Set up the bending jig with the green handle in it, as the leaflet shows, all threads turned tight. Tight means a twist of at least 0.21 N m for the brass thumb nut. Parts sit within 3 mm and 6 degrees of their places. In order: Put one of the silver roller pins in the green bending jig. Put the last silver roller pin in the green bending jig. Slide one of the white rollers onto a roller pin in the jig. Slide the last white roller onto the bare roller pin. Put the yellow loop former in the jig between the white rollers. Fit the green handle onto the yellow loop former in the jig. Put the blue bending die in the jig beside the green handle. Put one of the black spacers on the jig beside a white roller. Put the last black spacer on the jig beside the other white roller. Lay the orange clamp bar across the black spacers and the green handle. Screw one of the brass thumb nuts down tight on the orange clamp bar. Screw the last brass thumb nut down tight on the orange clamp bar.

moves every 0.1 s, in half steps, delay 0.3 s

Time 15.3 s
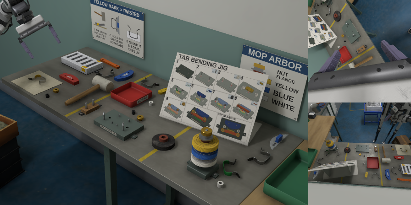C531 R396663628551583478418539458110e323660706

hold
R502502501
R511508500497498501500
R525520502492494503500e495502502
R542536504486490503500e488506504
R555552509481486503500e483508504
R565568515477482504500e481512505
R570582524474480505500e476512505
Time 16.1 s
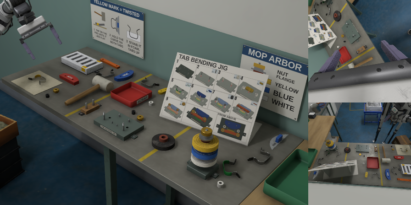C531 R399665628550583476419536454110e322661706

R571596533473476504500e474516507
R566604540471474503500e472516506
R557612545471474503500e470516505
R547612549473474502500e468514504
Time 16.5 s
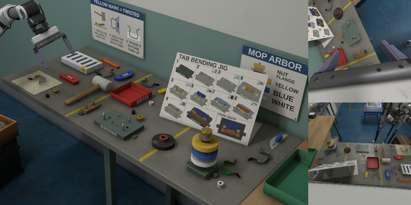C531 R412680632551580470424525440110e318663707

R534610550476474501500e471516503
R522600548478476500500e471516503
R511586541483480500500e473512502
R504568534487484501500e478510502
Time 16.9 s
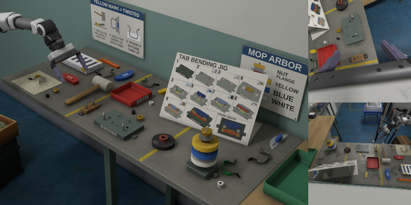C531 R422699640554576464434512426110e314665708

R499548523491488501500e485504500
R499526513e491500501
R500510506e498498499
R501502503500500500500e500500500
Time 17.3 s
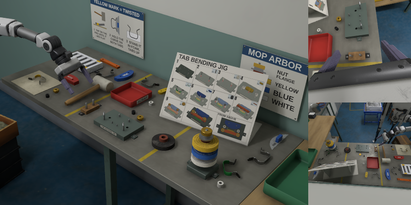C531 R425718648560571463446501416110e309669708

R500500500
hold
R500500500500500500460
R502512501500500500460
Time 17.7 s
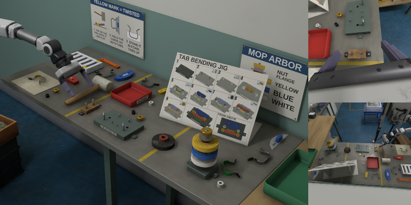C531 R425720650560571463448500415110e308669708

R506528500500500500460
R509546499
R513556501500498500460
R511560500500498500460
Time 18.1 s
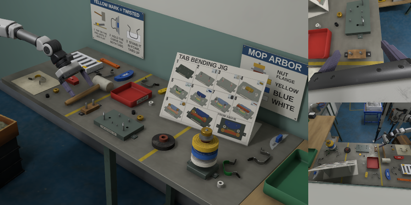C531 R425722650560571463448500415103e309670709

R511556500500500500460
R506546500
R504536500
R502522496
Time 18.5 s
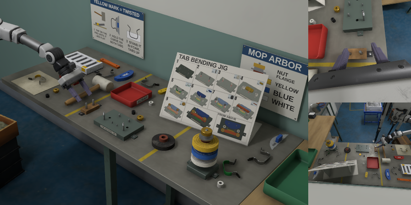C531 R428733650561571464448500414046e313674709

hold
R500502500
R499500502500500500472
hold
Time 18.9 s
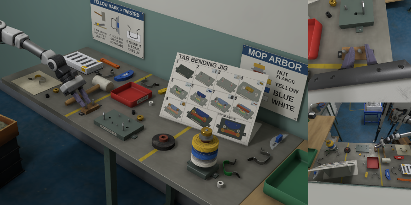C531 R429739649560571463448500414028e315677710

hold
hold
hold
hold
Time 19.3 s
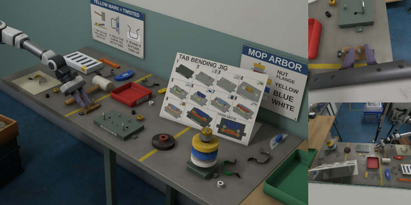C531 R428739650560571463448500414012e314677710

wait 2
R501482498
R501464498
R500458500
R501462498
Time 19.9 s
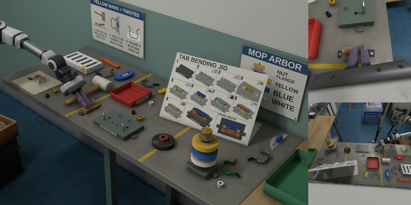C531 R429738650561571463448500414009e314676710

R511450494500502500500
R525436482500506500500
R550438466500510500500
R573456452500512500500
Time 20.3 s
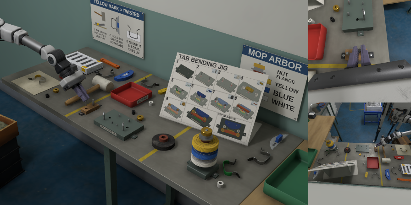C531 R429730649560571463448500415009e314672709

R589478441500512500500
R591498440501512498500
R585524444501510498500
R573544452500510500500
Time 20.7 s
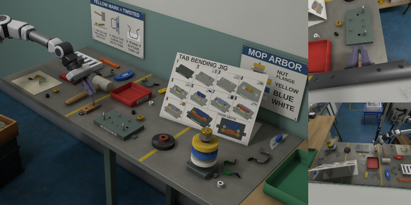C531 R440720642557571459442500418009e324670708

R548556466500508500500
R525554482501506498500
R508536497
R502518501500502500500
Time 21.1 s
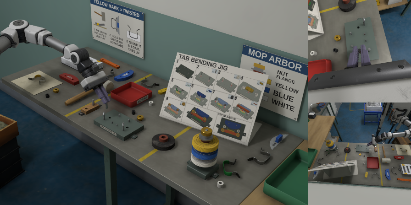C531 R457727630553571454436499424009e348675702

hold
hold
hold
R500500500
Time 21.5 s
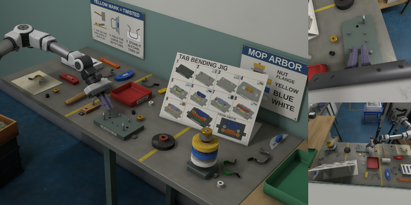C531 R458732630553571454434500425009e349678702

R501502498
R499506497
R498510499
R498512499
R500510500
R500510500
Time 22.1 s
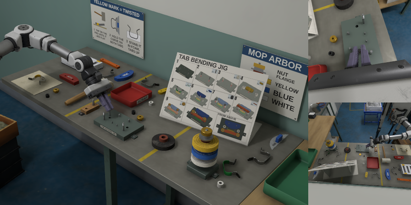C531 R458733629553571454434500425009e350679702

R500512500
R500512500
R500512500
R500510500
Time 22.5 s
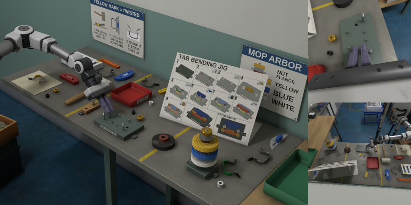C531 R457735630553571454434500425009e350680702

R500510500
R500510500
R500512500
R500510500
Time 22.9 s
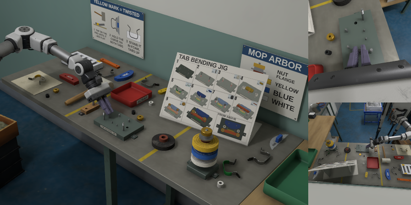C531 R458737630553571454434500425009e350681702

R500506500
hold
hold
R500502500500500500510
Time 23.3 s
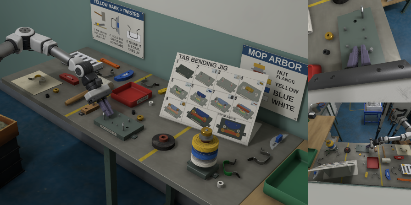C531 R458739630553571454434500425009e350682702

hold
hold
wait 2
R500500500
R500482500
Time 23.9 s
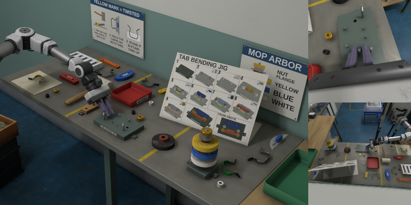C531 R458740630553571454434500425019e350682702

R500452500
R498422504500496500509
R494410509500486500500
R485410522500478500500
R467414538500474500500
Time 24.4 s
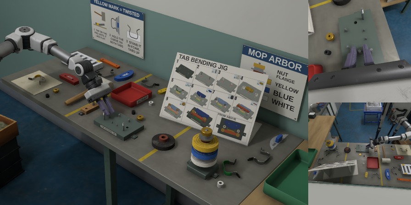C531 R458734630553571454434500424019e349678702

R449432561500472500500
R432458576500472500500
R428490583500474500500e394462511
R426516582499474502500e397480510
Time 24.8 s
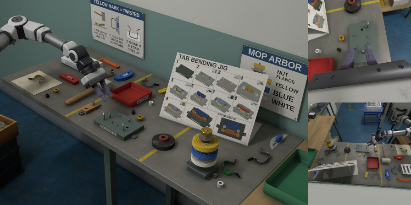C531 R453716635560571463447500415028e339663703

R436546573499472502500e416522516
R449574557500472500500e439548518
R467586538498476499500
R483578521500480500500
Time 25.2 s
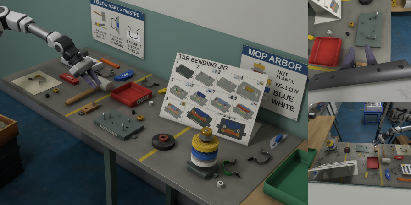C531 R439715651566571475464500407028e318660706

R494554509500486500500
R499528502
hold
R500500500
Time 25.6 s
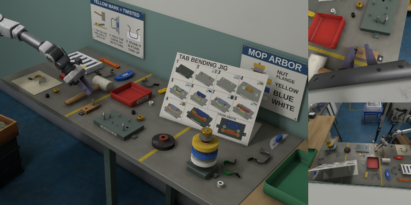C531 R433730659569571485479500402028e315670709

hold
R503502499
R509514499
R518528499
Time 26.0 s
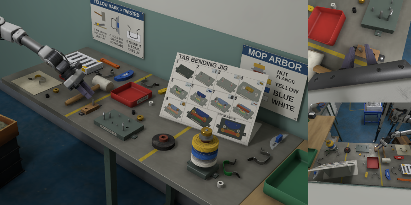C531 R433732659570570486481500402028e315671709

R516534498
R510530497
R503520499
hold
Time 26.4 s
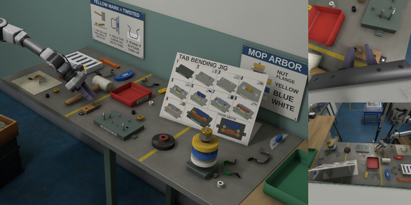C531 R435737658570571486481500402028e318675709

hold
R500498500500500500472
Re500490500
R500500500
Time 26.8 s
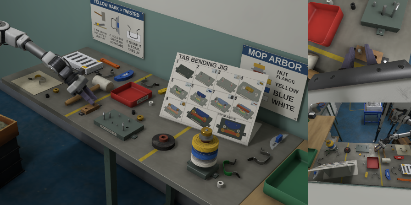C531 R436739658570571486481500402028e319678710

hold
hold
hold
hold
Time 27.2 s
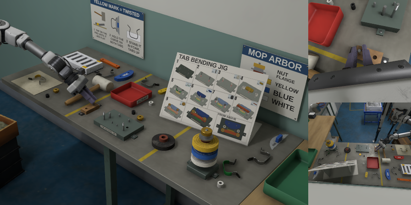C531 R436739658570570486481500402009e319676710

hold
R500468500
R500436500
R500412500
R503418497
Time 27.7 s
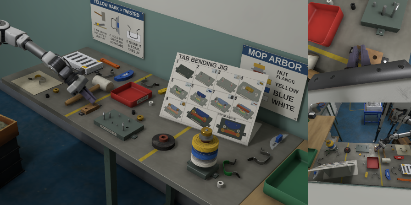C531 R436738658570571486481500402009e319675709

R528446474500508500500e529458488
R555476445500518500500
R573498420500524500500
R581504412500526500500
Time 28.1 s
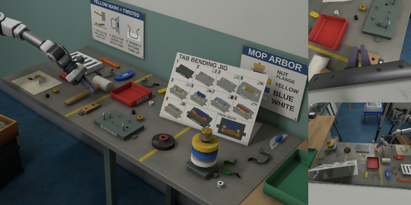C531 R437722657569571485479500402009e319664707

R582506410500528500500
R584508409501528498500
R582510410501528498500
R582512410501528498500
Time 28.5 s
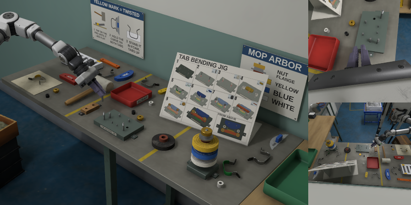C531 R453722640565571473462500407009e340666704

R581518412500528500500
R577526417500526500500
R559534435501522498500
R539536457499516497500
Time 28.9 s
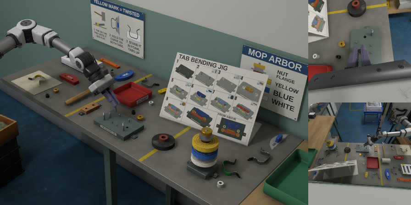C531 R469725622559571461445500417009e361673695

R519526480
R507514492500504500500
hold
hold
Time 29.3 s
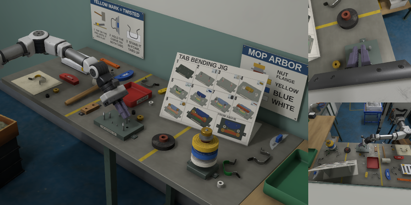C531 R478732612554571454435500424009e372682688

hold
R500502500
R500504500
R500508500
R499510502
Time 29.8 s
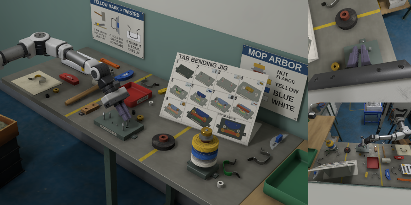C531 R478732612553571454434500424009e372682688

R500512500
R500510500
R500510500
R500510500
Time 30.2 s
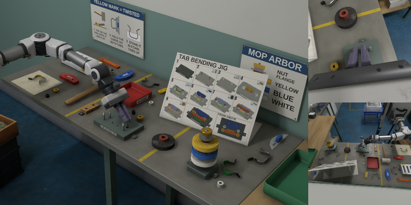C531 R478734612553571454434500424009e372683688

R500510500
R500510500
R500510500
R500512500
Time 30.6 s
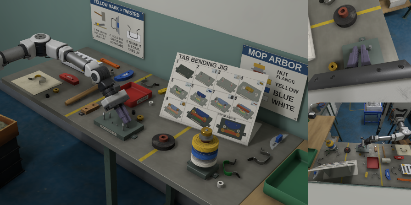C531 R478736612553571454435500424009e373684688

R500512500
R500512500
R500508500
hold
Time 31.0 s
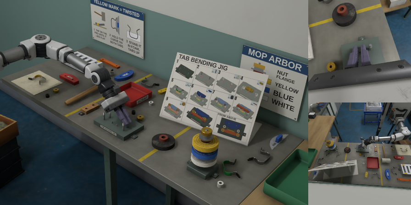C531 R478738612553571454434500424009e373685688

hold
R500502500500500500510
hold
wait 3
R500500500
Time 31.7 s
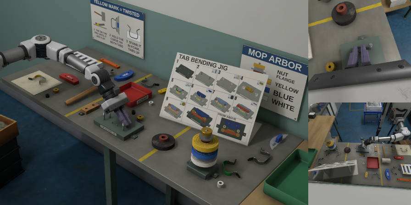C531 R479739612554571454435500424009e373686688

R500488500
R500470500
R500448500
R500438500
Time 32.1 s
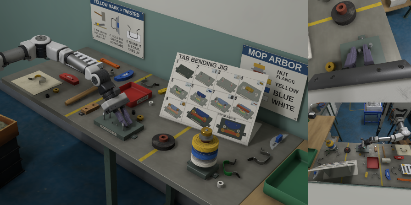C531 R478739612554571454435500424019e373685688

R500438500
R500448500
R500464500
R500482500
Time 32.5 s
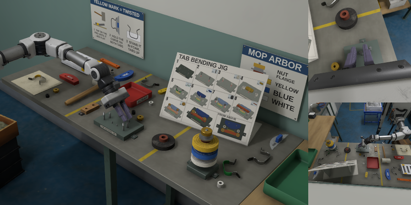C531 R478729612554571454435500424019e372680688

hold
hold
hold
B500499500
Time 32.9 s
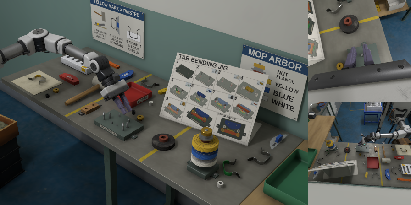C531 R478723612554571454434500424019e372678688

B500497500
B499493499
B499489498
B498485498
B498482498
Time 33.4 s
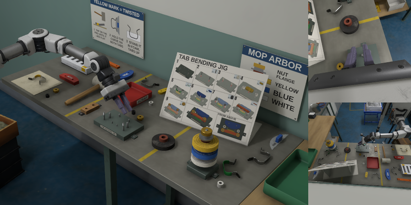C531 R479723611554571454434500424019e372678687

B497478498
B497475497
B497471497
B497468496
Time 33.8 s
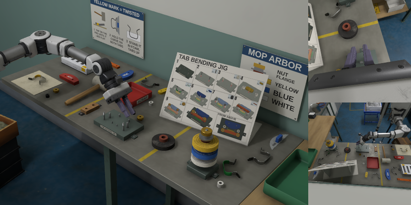C531 R483723603553571453434500425019e377678681

B496465496
B496463495
R500500500 B495461495
B495459495
